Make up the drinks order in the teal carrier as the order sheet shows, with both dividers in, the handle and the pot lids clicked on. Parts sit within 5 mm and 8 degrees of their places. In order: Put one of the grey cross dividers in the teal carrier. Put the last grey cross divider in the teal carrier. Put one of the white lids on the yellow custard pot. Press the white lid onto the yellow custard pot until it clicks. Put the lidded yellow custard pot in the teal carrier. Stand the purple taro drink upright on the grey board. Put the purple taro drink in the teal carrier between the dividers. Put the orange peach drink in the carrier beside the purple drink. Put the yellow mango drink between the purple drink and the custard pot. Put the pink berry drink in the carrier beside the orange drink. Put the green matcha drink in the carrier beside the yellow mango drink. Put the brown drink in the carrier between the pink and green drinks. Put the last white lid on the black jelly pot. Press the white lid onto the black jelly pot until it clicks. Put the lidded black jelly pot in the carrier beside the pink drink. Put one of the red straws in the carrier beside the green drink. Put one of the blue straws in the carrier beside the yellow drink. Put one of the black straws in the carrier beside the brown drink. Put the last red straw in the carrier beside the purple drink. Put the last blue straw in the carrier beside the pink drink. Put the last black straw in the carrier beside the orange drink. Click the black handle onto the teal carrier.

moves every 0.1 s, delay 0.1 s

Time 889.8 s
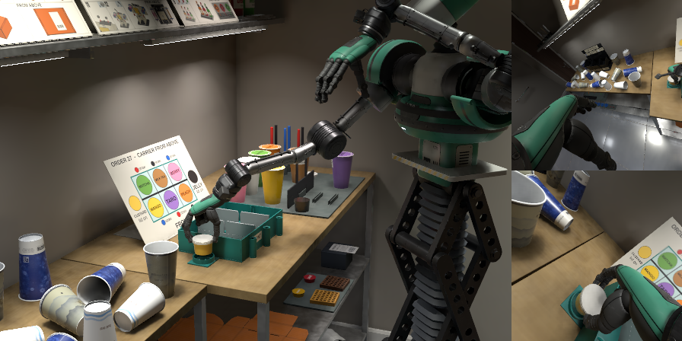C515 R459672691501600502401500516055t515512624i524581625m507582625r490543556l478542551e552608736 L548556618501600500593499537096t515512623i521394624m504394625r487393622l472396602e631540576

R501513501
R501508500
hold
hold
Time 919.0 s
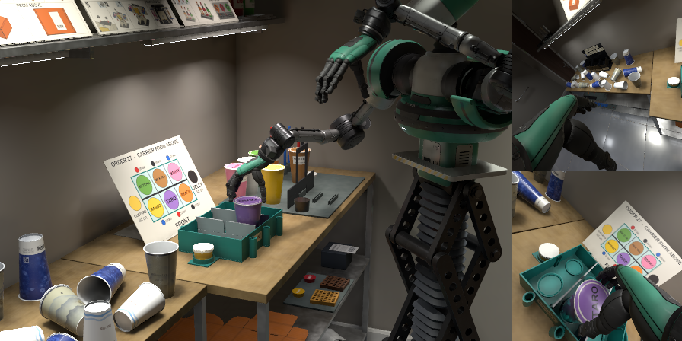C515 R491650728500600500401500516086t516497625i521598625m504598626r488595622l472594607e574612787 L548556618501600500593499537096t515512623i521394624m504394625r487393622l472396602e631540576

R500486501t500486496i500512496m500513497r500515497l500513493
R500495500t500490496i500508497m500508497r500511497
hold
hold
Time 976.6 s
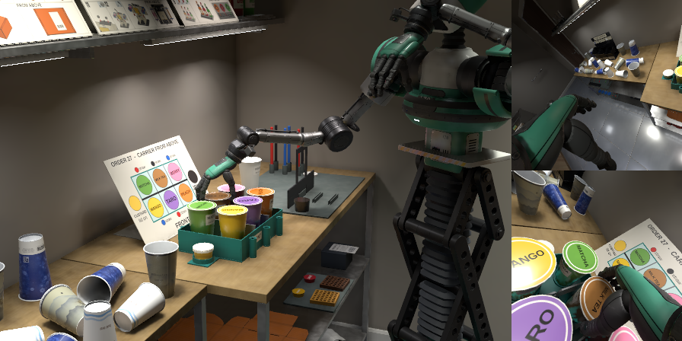C515 R468656739500600499403500474083t515499624i522597625m504597625r488592622l473592608e564614788 L579556639501600500584499554096t515512623i521394624m504394625r487393622l472396602e669540613

R501481500t500495500i500504500m500505500r500507500l499507497
R500478500t500489498i499506500m500510499r500514500l499511495
R500480500t499483495i499514496m500515496r500516497l500510495
R500488500t500489496i499509496m500510497l500507496
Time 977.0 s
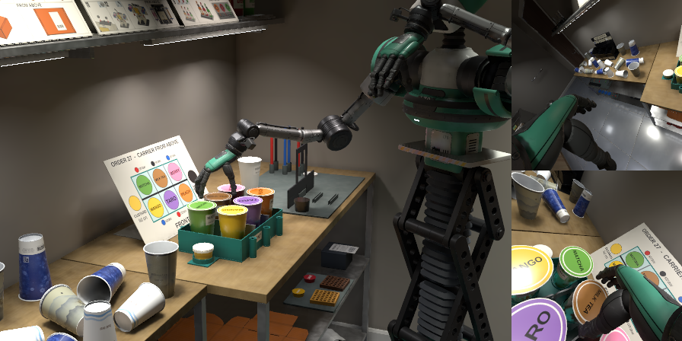C515 R468650739500600499403500474095t515493624i522602625m504603625r488601622l472599605e563613789 L580556639501600500584499554096t515512623i521394624m504394625r487393622l472396602e669540613

Rt500496498i500504498m500504499l500505497
Ri500501499l500504497
Rm500499500
Rl499503498
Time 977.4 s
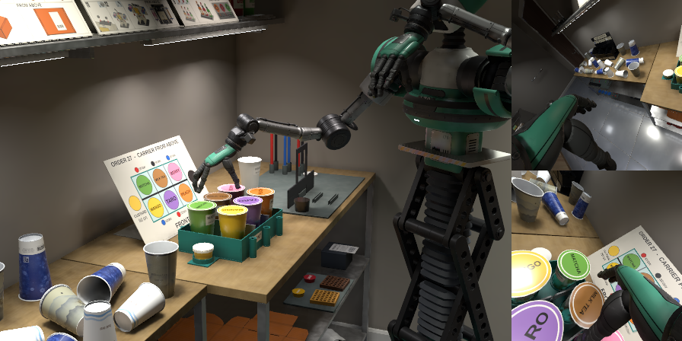C515 R468647739500600499403500474096t515483621i521607624m504612623r488612619l473606601e563613789 L580556639501600500584499554096t515512623i521394624m504394625r487393622l472396602e669540613

R501500500
Rl499503498
Rt500501501i501503499m501499501r500492502l500501499
Rt500503502i502501500m501498502r500459498l501480508
Rt500504502i503499501m502496502r501433473l505447501
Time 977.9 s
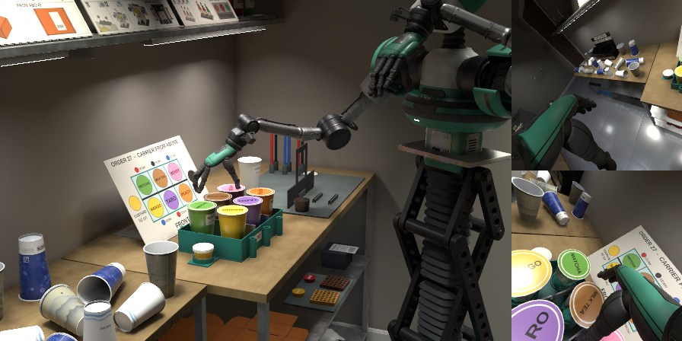C515 R468647739501600499403500474096t515483621i521607624m504611623r488610619l472608600e563613789 L580556639501600500584499554096t515512623i521394624m504394625r487393622l472396602e669540613

Rt500504502m502496502r502445452l507435473
Rr501474454l505457455
Rr501496475l502487463
Rr501500492l500500483
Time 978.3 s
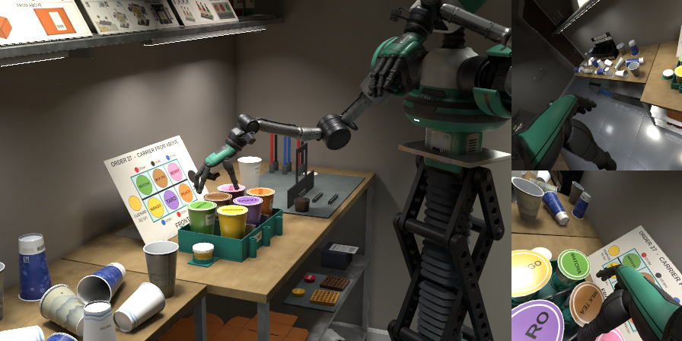C515 R468647739501600499403500474096t515488623i524606624m506607626r489540571l479538570e563613789 L580556639501600500584499554096t515512623i521394624m504394625r487393622l472396602e669540613

hold
Rt500506501i500495501m500498499r500500499l500500498
R500494505500501500500t500510501i500489501m500492499
R501487513500503500500t500509501i500492501m500488500r500500499
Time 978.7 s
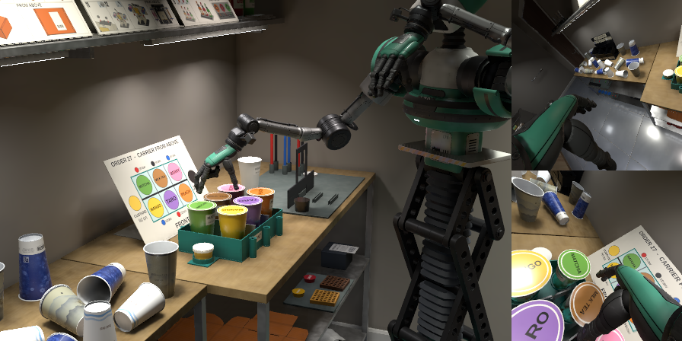C515 R468647740501600499403500474096t515492624i524602625m506605625r490540567l478539560e563613790 L580556639501600500584499554096t515512623i521394624m504394625r487393622l472396602e669540613

R503483530500509500500t500507500i500495500m500494500
R505484547500514500500i500496500m500494500
R507487559500517500500t500508501r500500499l501500499
R509489563500518500500t499501500l501500500
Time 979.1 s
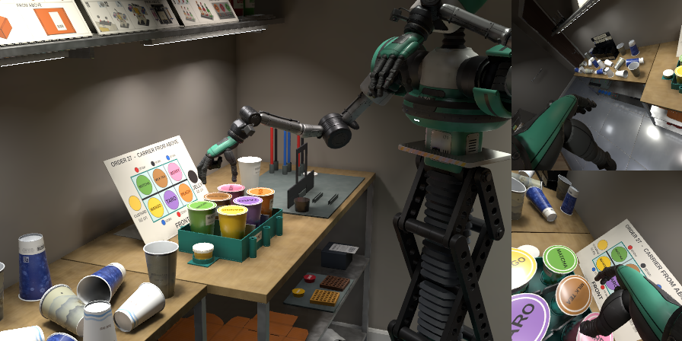C515 R469641751500600499401500485080t516500624i524594625m506595625r490540566l478539560e565613795 L579556639501600500584499554096t515512623i521394624m504394625r487393622l472396602e669540613

R510491563500519499500
R512493563501519499500
R513493563501519499500t500499500
R515494562501519499500
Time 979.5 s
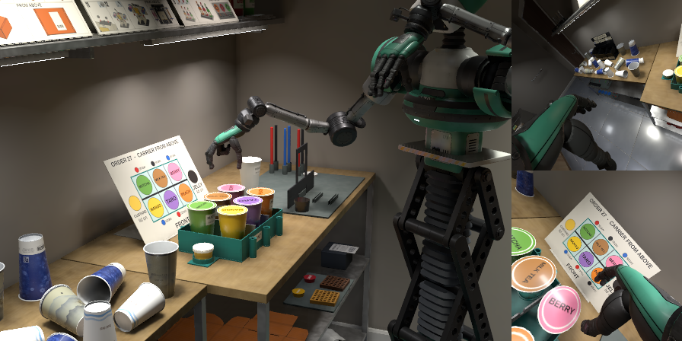C515 R474637781500600499401500516076t515502624i524593625m506593625r490540566l479539560e574614809 L580556639501600500584499554096t515512623i521394624m504394625r487393622l472396602e669540613

R517494562501519499500
R519495562501520499500
R521495562500520500500
R522496561500520500500
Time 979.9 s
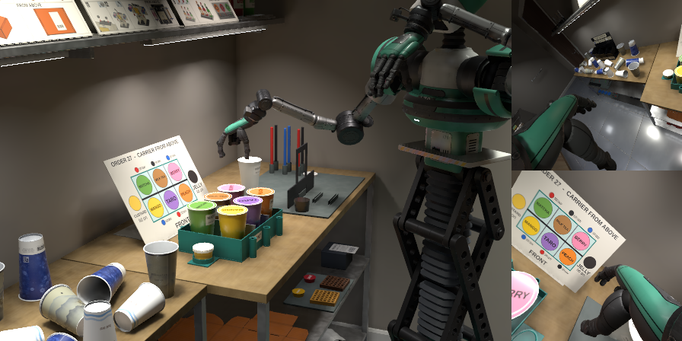C515 R481635806500600499409501543076t515501624i524593625m506593625r490540566l479539560e583615815 L580556639501600500584499554096t515512623i521394624m504394625r487393622l472396602e669540613

R523497561501520499500
R525497560501520499500
R527496559501520499500
R528497558501520499500e514499509
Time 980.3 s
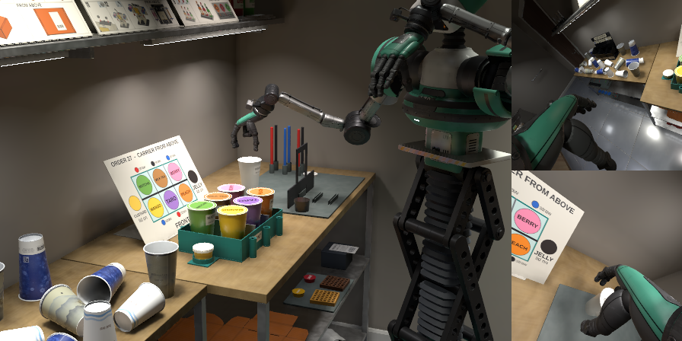C515 R491633832500600499425501566076t515501624i524593625m506593625r490540566l479539560e590615818 L580556639501600500584499554096t515512623i521394624m504394625r487393622l472396602e669540613

R530497558501520499500e514498508
R532497557500520499500e513498507
R534497556500520499500e511498506
R535498555501521499500e510499506
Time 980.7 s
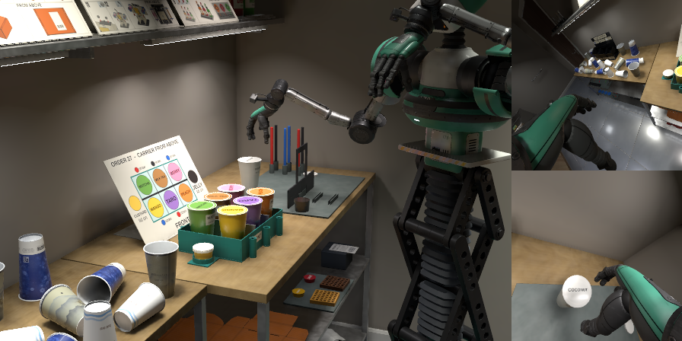C515 R502632853501600499444501583076t515501624i524593625m506593625r490540566l479539560e594615821 L580556639501600500584499554096t515512623i521394624m504394625r487393622l472396602e669540613

R536497553501520499500e509498506
R537497552500520499500e508497507
R539497552500520499500e508495507
R540497551501519499500e507495507
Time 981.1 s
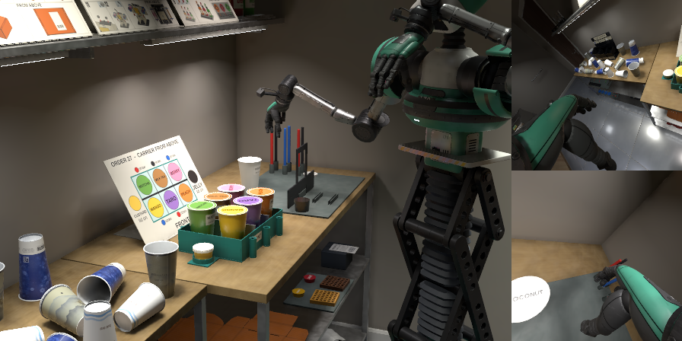C515 R517630875501600499470501595076t515501624i524593625m506593625r490540566l479539560e598614823 L580556639501600500584499554096t515512623i521394624m504394625r487393622l472396602e669540613

R542496550501519499500e506494508
R543497548501520499500e505493509
R543496546501519499500e505492510
R543496544501518500500e504491510
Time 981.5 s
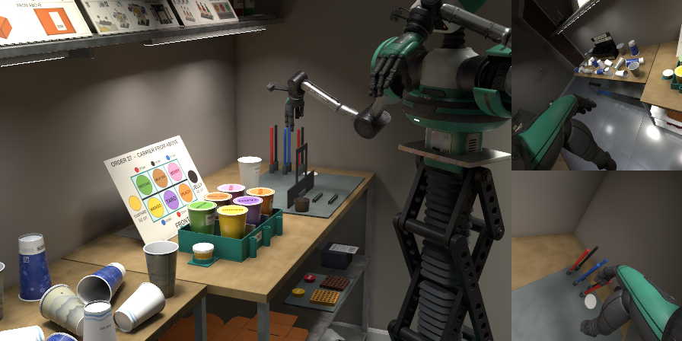C515 R537629898502600499501501600076t515501624i524593625m506593625r490540566l479539560e601610828 L580556639501600500584499554096t515512623i521394624m504394625r487393622l472396602e669540613

R539503538500516500500e504493508
R532511531500513499500
R522530521501509499500
R513549512501505499500
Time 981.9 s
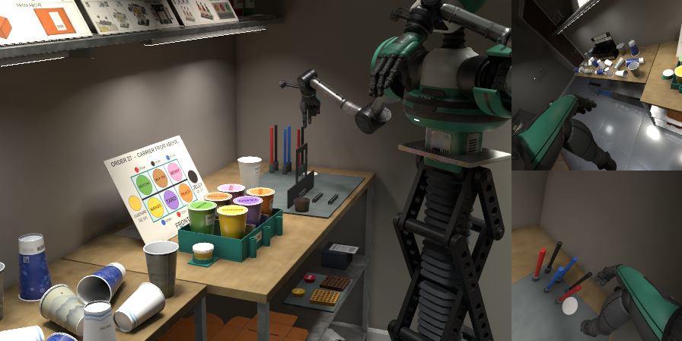C515 R551630912502600498521502598076t515501624i524593625m506593625r490540566l479539560e602608830 L580556639501600500584499554096t515512623i521394624m504394625r487393622l472396602e669540613

R506563505
R502566501501501500500
R500565499
R499561499
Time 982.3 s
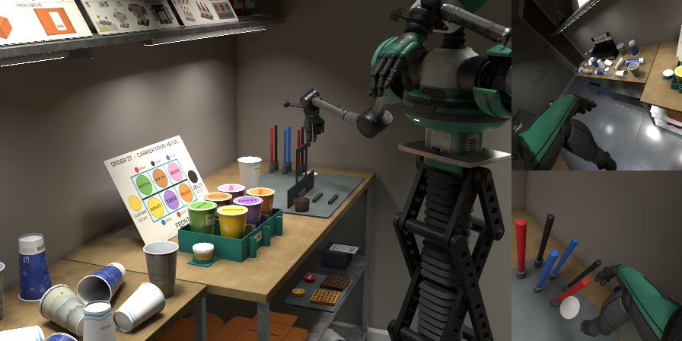C515 R555653915502600499526501597076t515501624i524593625m506593625r490540566l479539560e602612826 L580556639501600500584499554096t515512623i521394624m504394625r487393622l472396602e669540613

R499549499
R499535499
R499520499
R500508499
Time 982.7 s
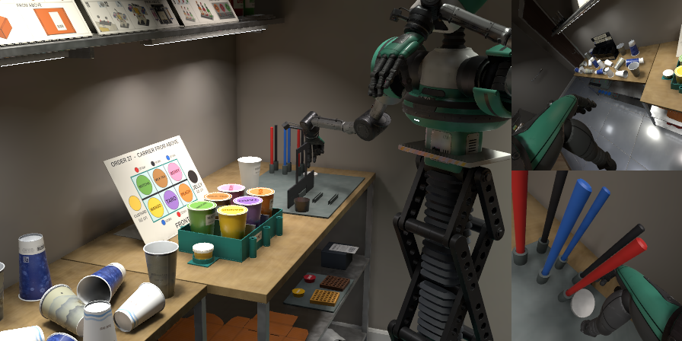C515 R555675915502600499526501597076t515501624i524593625m506593625r490540566l479539560e599613824 L580556639501600500584499554096t515512623i521394624m504394625r487393622l472396602e669540613

R500502499
hold
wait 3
R499500500
hold
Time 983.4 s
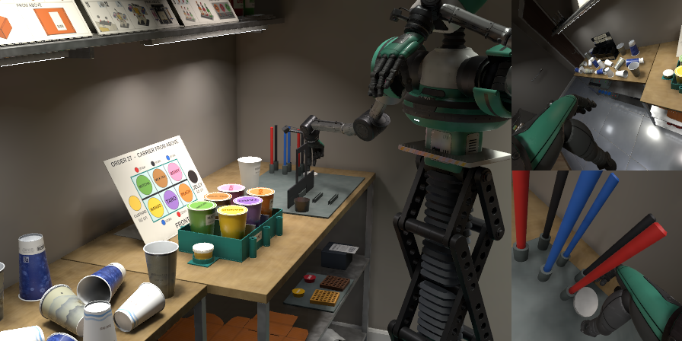C515 R555676915502600499525500597076t515501624i524593625m506593625r490540566l479539560e599614824 L580556639501600500584499554096t515512623i521394624m504394625r487393622l472396602e669540613

R499500500
hold
hold
R500506502
R500513504
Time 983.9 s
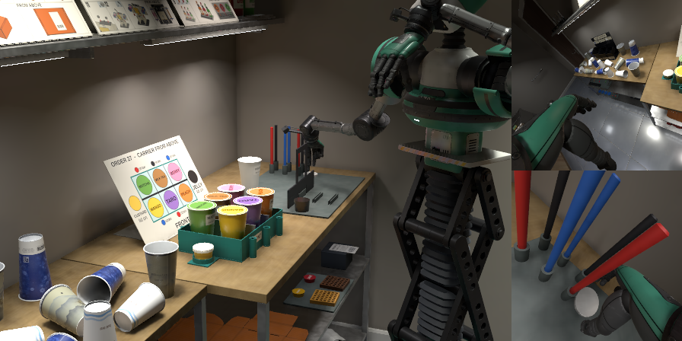C515 R554676915502600499525500597076t515501624i524593625m506593625r490540566l479539560e599613824 L580556639501600500584499554096t515512623i521394624m504394625r487393622l472396602e669540613

R500516503
R500515502
R501512501
R500508500
